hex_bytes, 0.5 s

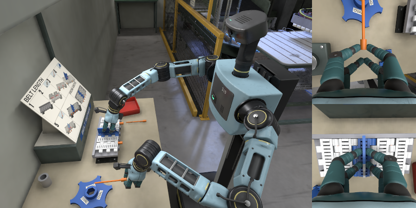R -256 727 749, -36 93 -3, -10 0 99, 5, tips 19 -11 131, 19 11 131, -19 10 131, -19 -11 131. L -99 709 445, -34 93 16, -10 -20 97, 9, tips 19 12 131, 19 -14 131, -19 -6 130, -19 6 130. Base. Camera 816, 0 60 80, 100 -1 0

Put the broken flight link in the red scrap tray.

8088007F5800800800FFF80087E7C180073279580074A79A8008BE7A0800800800800800800FFF800800800800800800800800800800800800800800800
